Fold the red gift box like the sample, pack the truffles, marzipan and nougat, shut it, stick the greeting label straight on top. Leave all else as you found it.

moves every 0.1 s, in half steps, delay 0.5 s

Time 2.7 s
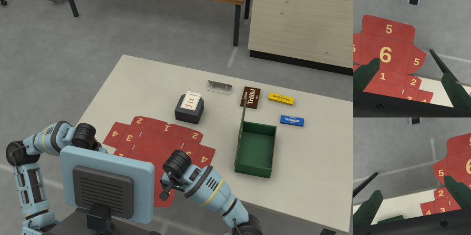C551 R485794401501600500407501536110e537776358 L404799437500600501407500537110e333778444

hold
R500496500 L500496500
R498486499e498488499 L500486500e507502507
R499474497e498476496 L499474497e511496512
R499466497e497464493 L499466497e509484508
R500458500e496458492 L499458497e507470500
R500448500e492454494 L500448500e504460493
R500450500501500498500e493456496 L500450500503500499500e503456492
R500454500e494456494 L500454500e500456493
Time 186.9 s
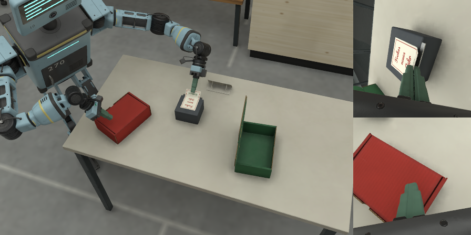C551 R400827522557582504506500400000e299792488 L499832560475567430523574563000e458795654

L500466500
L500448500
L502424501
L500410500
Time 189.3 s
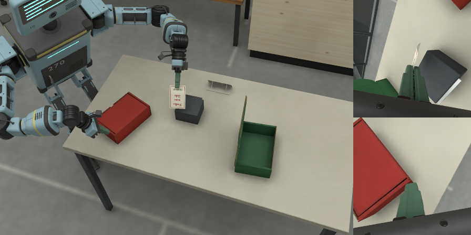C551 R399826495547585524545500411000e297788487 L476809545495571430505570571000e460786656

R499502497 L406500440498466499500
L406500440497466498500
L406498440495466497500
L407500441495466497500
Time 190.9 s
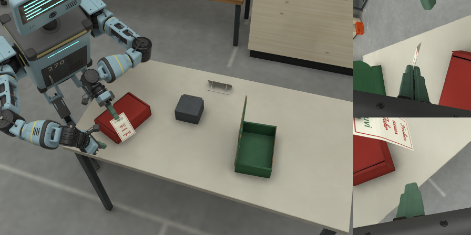C551 R398825480541585534564500423000e304786488 L412810505548567443457575551000e439785592

B452501531
B451500531
B459500527
B474500518
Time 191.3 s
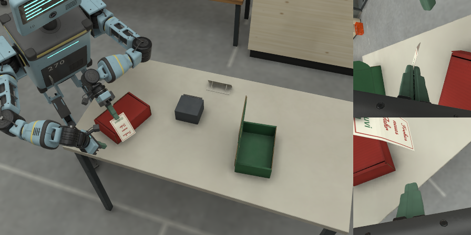C551 R398825481540585534565500424000e304786489 L412810506548567443457574551000e438785594

hold
hold
hold
R500500500
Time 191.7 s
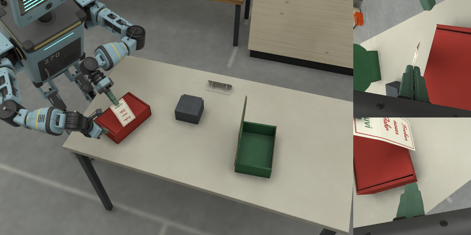C551 R397824506537585537572499430000e303786505 L408809533553567448452575547000e425785624

hold
hold
hold
R508502506 L499514502e503492502
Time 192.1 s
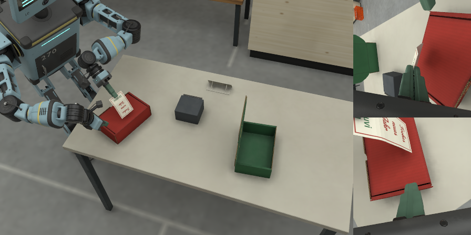C551 R397825511536585538573500432000e302786507 L408809537554567449451575546000e424785627

R515502517 L496526507e505488503
R530506534 L494540508500498500500e502502504
R543512548500498500500 L494550508
R550520555 L492550509
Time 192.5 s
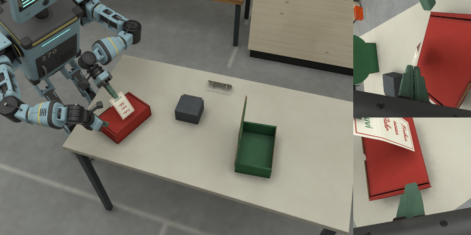C551 R397825510536585538573500432000e302786507 L408809537554567449451574546000e424785626

R550526555 L491544511
R546528550 L487540513
R537532542 L487538513
R524530525 L487536513
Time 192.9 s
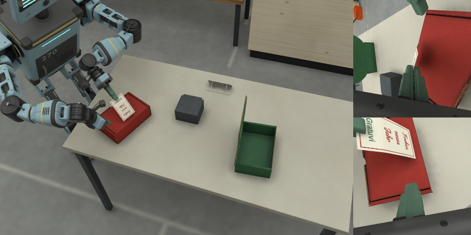C551 R401825514536585538573500432000e305786508 L407815538555567449451575545000e425784627

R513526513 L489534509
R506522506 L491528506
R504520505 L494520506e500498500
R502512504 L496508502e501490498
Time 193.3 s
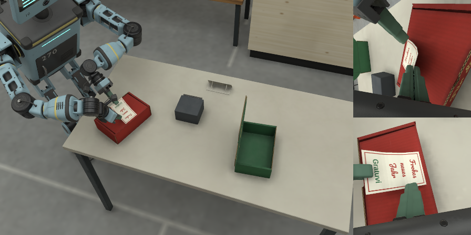C551 R412831527536585539574500432000e317789515 L405826540555567449451575545000e424791628

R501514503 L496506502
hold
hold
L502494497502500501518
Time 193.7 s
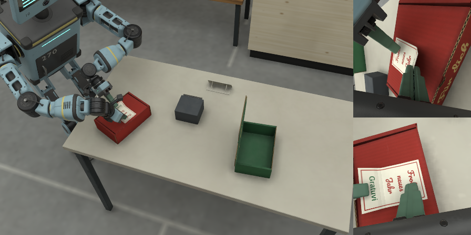C551 R415836529536585539574500432000e318791517 L403832542555567450451575545000e423794629

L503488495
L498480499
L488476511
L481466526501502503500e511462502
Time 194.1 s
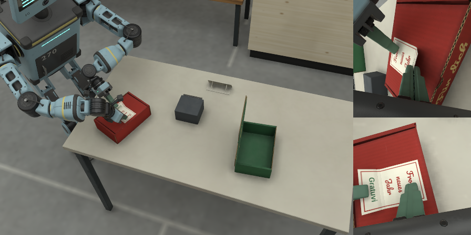C551 R415837530537585539574499432000e318791517 L403833542555566449451575545000e423793629

R500510500501500503528 L488462536502500504532e518450509
R496500502 L519462551507500507500
R490490508 L549466567511500512500
R481484518 L570466575514500514500
